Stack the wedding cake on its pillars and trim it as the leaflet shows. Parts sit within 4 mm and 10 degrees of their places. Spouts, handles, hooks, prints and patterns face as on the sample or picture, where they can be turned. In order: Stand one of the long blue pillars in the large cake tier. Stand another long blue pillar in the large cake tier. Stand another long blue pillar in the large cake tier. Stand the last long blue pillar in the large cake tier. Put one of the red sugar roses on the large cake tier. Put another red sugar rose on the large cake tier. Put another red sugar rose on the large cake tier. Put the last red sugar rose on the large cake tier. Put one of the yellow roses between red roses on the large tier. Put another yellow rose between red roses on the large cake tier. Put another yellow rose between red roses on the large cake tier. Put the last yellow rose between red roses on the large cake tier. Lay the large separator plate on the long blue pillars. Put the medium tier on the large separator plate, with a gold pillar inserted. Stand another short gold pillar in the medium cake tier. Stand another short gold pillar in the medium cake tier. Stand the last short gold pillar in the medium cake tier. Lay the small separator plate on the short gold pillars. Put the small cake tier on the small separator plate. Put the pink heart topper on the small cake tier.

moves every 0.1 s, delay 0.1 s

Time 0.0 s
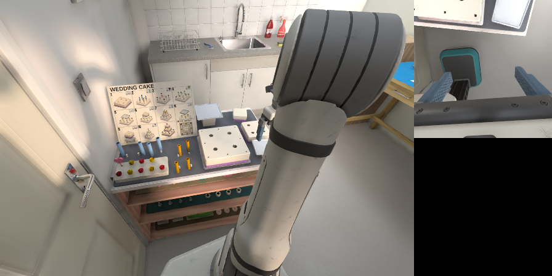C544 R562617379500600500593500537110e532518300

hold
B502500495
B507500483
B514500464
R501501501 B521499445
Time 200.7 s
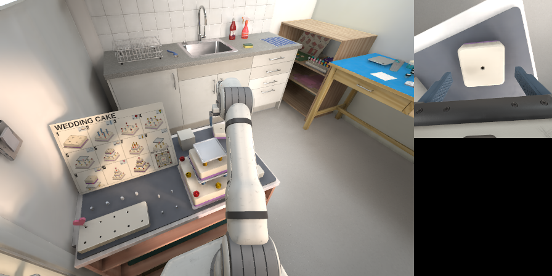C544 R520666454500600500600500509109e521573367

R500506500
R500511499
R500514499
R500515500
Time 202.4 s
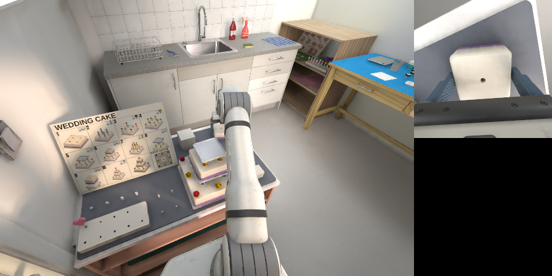C544 R520678454500600500600500509090e521579370

R500500499500500500497
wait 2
R500493500
R500486500
R500474500501499500500
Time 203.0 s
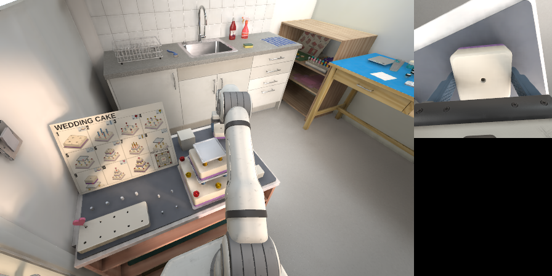C544 R520677453500600499600500509089e521578369

R500464500501498500500
R500455500500497500500
R500449499500497500500
R499445496500497500500
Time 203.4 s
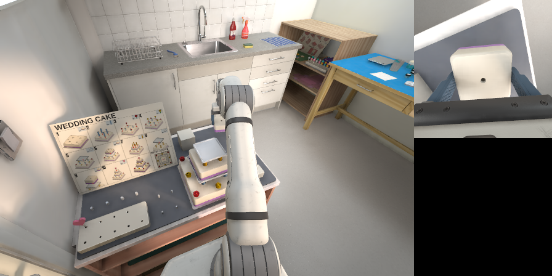C544 R520658453500600500599500513089e521569365

R498445491500496500500
R496449483500495500500
R494454474500495500500
R492461464500496500500
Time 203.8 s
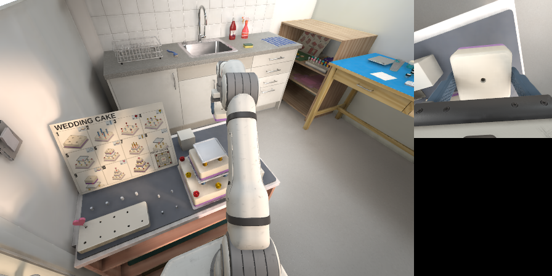C544 R519638448500600500598500519089e521559359

R491468457499496500500
R490476453499496500500
R489481451500496500500
R488483449500496500500
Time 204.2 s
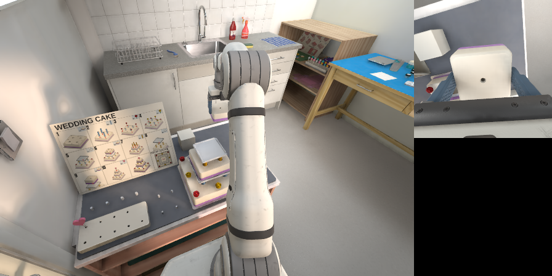C544 R515626429500600500597500525089e520541343

R488483449499496500500
R489484449499497500500
R489484450500497500500
R488483449500496500500
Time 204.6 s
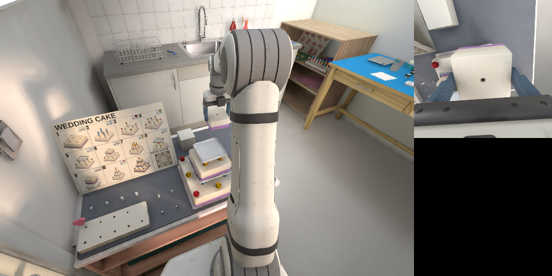C544 R510620407500600500595500530089e518527324

R489484449499496500500
R489488449499496500500
R489494451499496500500
R490506460500496500500
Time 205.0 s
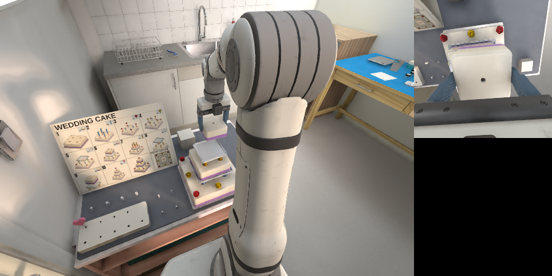C544 R505614385500600500593500536089e519519303

R493518472500496501500
R496521486
R499515496499499500500
R500507500
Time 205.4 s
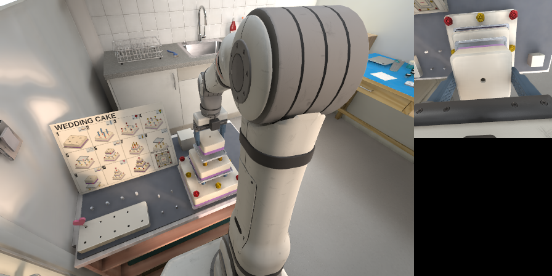C544 R502621375500600500591500540089e519517295

hold
hold
hold
R500502500501500500500
R500506499
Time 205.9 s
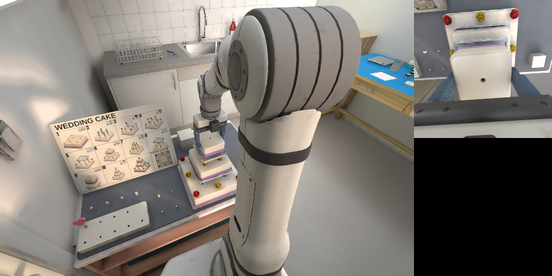C544 R502623375500600499591500541089e519517296

R500506499
R500505500
R500504500
R500503500
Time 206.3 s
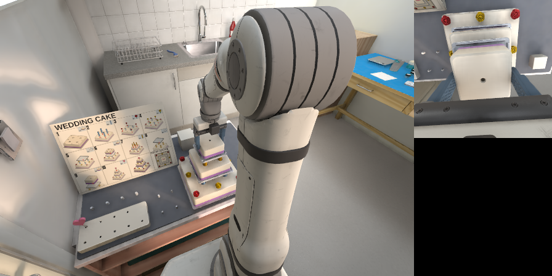C544 R502626375500600500591500541089e518517297

R500501499
hold
hold
R500500500501500500520
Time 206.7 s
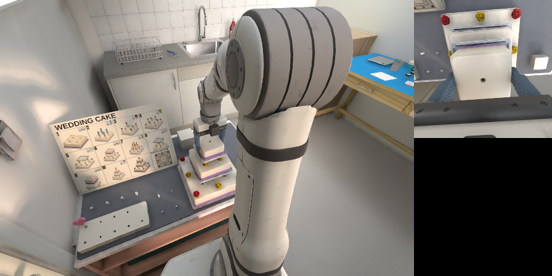C544 R502627375500600500591500541089e518517298

hold
hold
R500500500500500500500
hold
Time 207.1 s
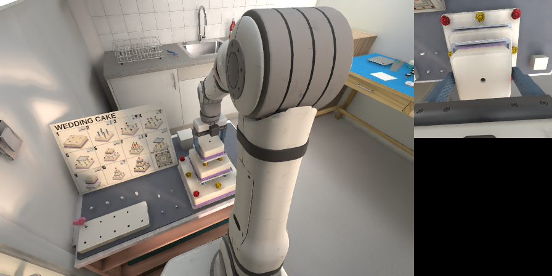C544 R502627375500600500591500541107e518517298

hold
hold
hold
R500491500
R500480500
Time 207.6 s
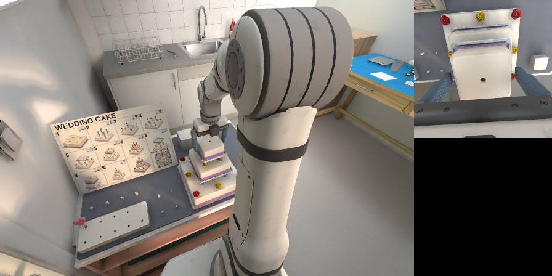C544 R502626374500600500591500541109e518517298

R499469498500496501500
R495464497500490501500
R486468493501486502500
R475477489501484502500
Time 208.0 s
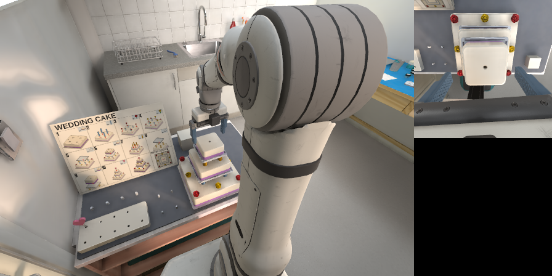C544 R500613374499600501587501550109e519516291

R466492484501483502500
R459505480501482503460
R455514478500483503460
R454518478500485502460
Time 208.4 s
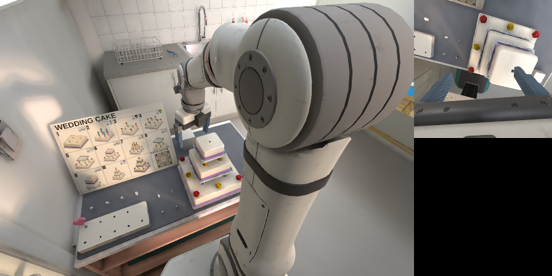C544 R485611366495600502571503571102e519515285

R454521478501485502460
R455522478501485503460
R455522478500485503460
R454522478500485503460
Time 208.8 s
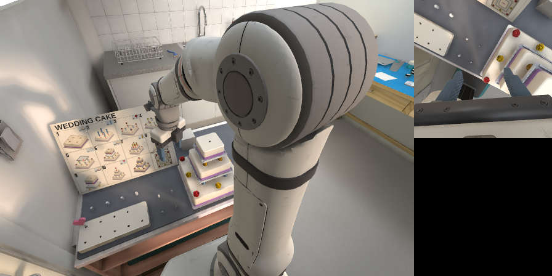C544 R465620356492600501553503585066e516516287

R454522478501484503464
R454522477501484503500
R454522478501485503500
R454522478500485503500
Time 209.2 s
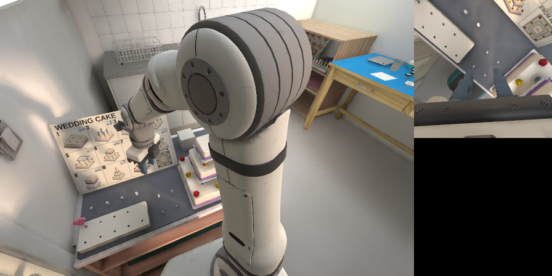C544 R442630345488599500528504596026e505518293

R454521478500484503500
R454521478501484503500
R454522478501485503500
R454522478501485503500
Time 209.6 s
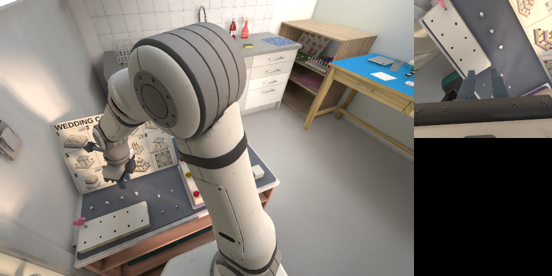C544 R425639336485599498507503600026e495521296

R455522478501485503500
R455521477500485502500
R454521478500485502500
R454522478501485503500
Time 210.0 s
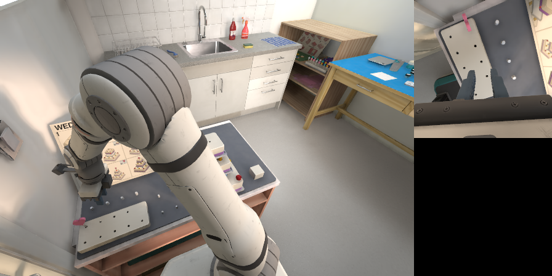C544 R403649325483598495481502598026e476529298

R457521479501486503500
R462518481500488502500
R470514486500491502500
R479510491500494502500
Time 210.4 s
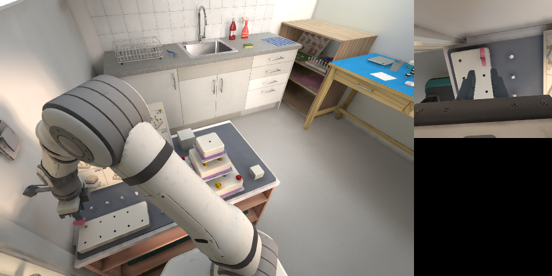C544 R388656318482598492465501594026e466536298

R490504495500497501500
R497501499
hold
hold
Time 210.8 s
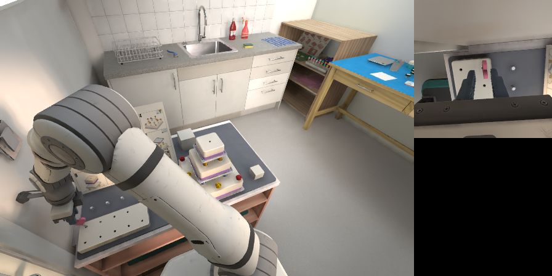C544 R384658316481598492461500592026e461539298

R499507500495500499500
R498514500491500497500
R499520501492501497500
R499520500496500498500
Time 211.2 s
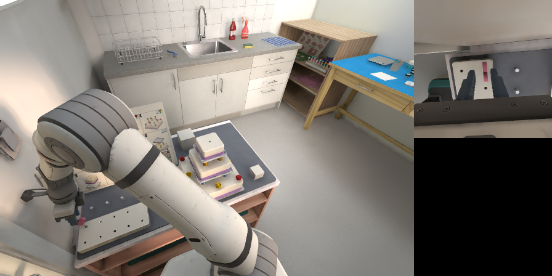C544 R383662316484597484462509592026e459542300

R500518500
R500515501500500500500
R500509500
hold
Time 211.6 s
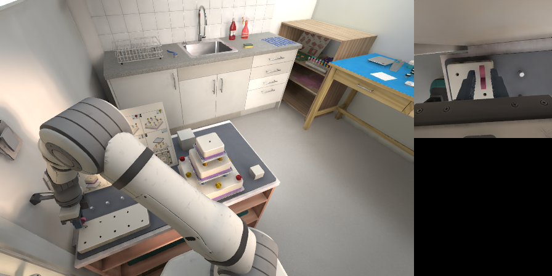C544 R383670316485597482462511592026e454547303

hold
R501499500500500500482
hold
R500500500
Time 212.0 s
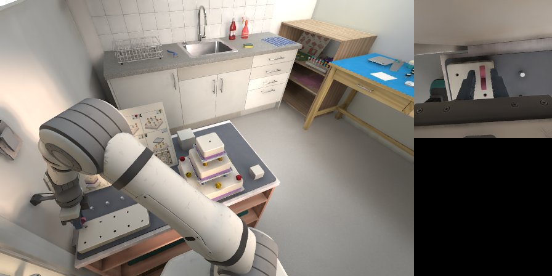C544 R383670316485597482462511592024e454547303

hold
hold
R500500500500500500497
hold
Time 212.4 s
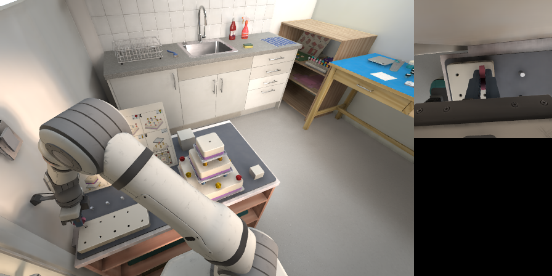C544 R383670316485597482462511592007e454547303

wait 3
R500490500
R501480501
R506471503
R514468506501500501500
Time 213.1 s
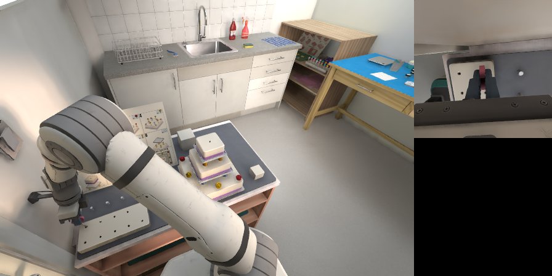C544 R384664316485597482462511592007e458543302

R526468513
R537471518501500501500
R543474521500500501500
R544477521500500501500
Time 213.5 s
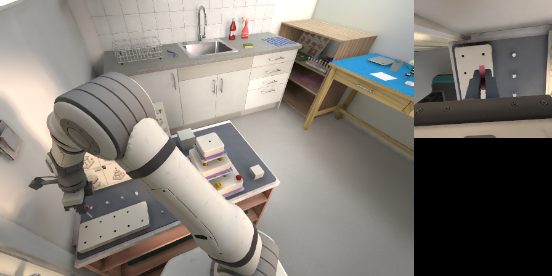C544 R396651322483597483462509592007e472532302

R545478521501500501500
R545478522
R544477522501500501500
R544478522
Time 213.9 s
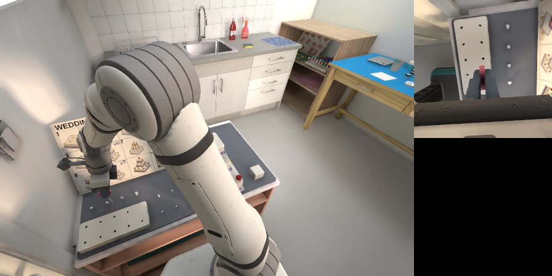C544 R413642331481597484462508592007e485526301

R545478521501499501500
R544478522
R544478522501500501500
R544478522
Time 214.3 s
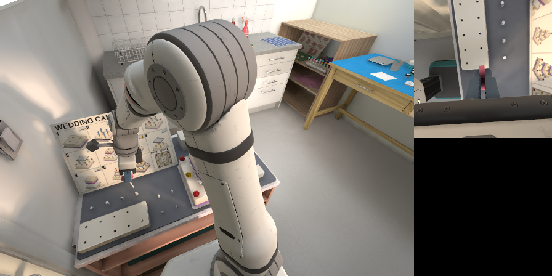C544 R433632340479597484461506592007e500520298

R545477522
R545477522501500500500
R544478522501500501500
R544478522
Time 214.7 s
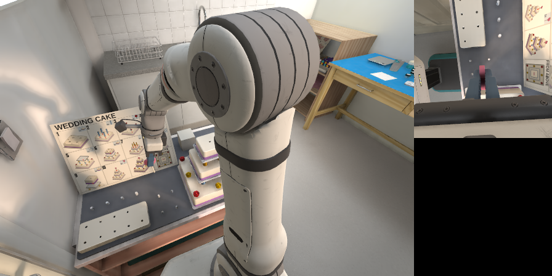C544 R452622350477596485461505592007e511517293

R544478522501499501500
R545478523
R545477523501500501500
R544477523
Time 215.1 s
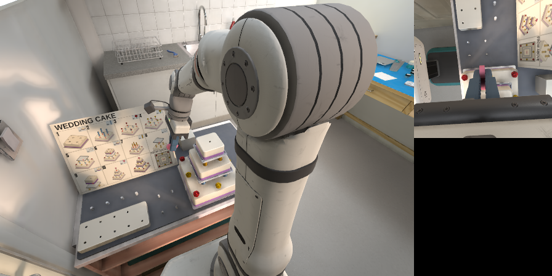C544 R471613359475596486461503592007e517516290

R544478522501500500500
R545480522501500501500
R544486522
R539493520500500501500
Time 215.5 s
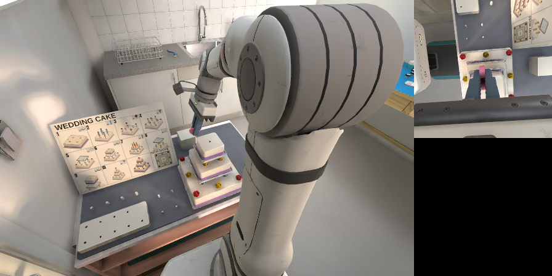C544 R491603369473595488461501592007e521516289

R523505513
R508514505
R500511501
R499504500
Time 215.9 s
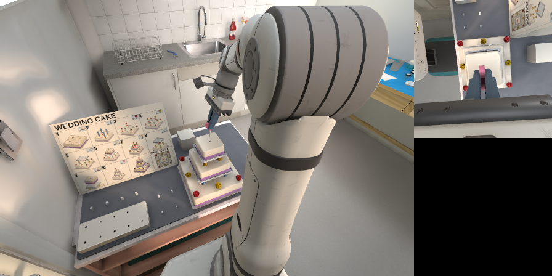C544 R502605374472595487461501592007e522517295

R500500500
hold
R500500500
R500505500
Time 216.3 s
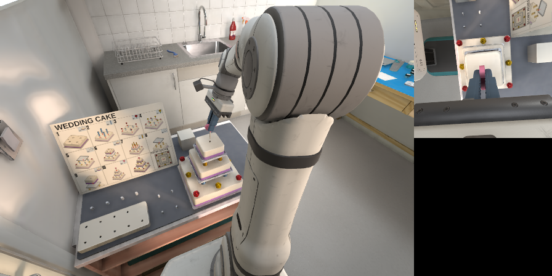C544 R502606374472595487461501592007e522517295

R500510500
R500510500
R500508500
R500509500
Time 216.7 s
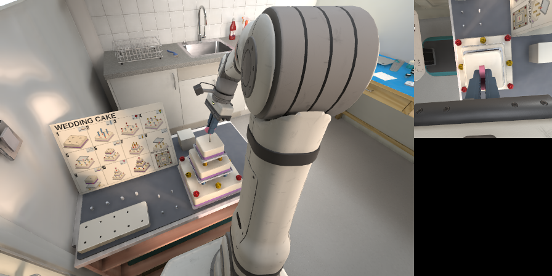C544 R502609374472595487461501592007e522517296

R500511500
R500512500
R501513500
R501513500
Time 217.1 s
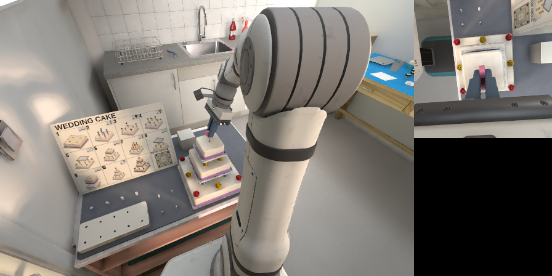C544 R502615375472595487461501592007e522517298

R500511500
R500508500
hold
R500508500500500499500
hold
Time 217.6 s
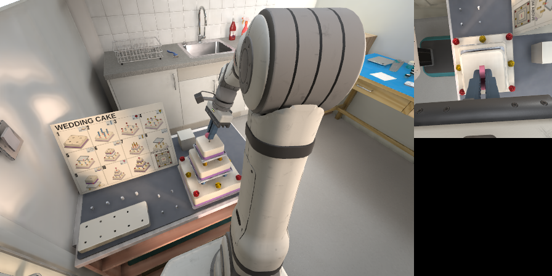C544 R502616375472595488461500592007e522518299

R500507500
R500504500
R500501500500500499519
hold
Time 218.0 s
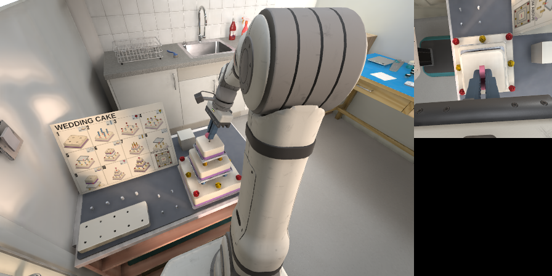C544 R502616375472595488461500592007e522517299

hold
hold
R500499500
hold
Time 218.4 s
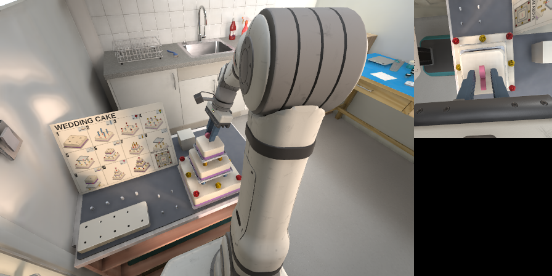C544 R502616374473595488461500592026e522517298

hold
R500492500
R500482500
R500473499
R501467497
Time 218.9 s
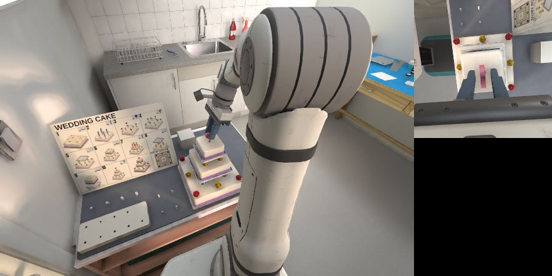C544 R502612374473595488461500592026e522517297

R503464487
R505465475
R508475463
R510488456499500500540
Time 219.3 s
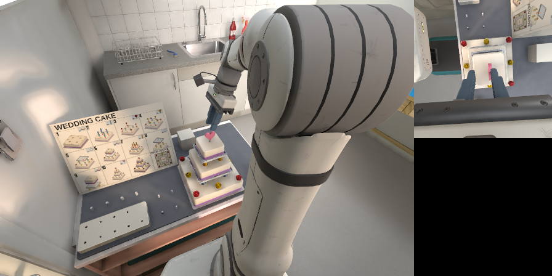C544 R503596367473595489461500592026e523515281

R509498456499499500540
R508504460500499500540
R506505470500500500540
R504503481499500500540
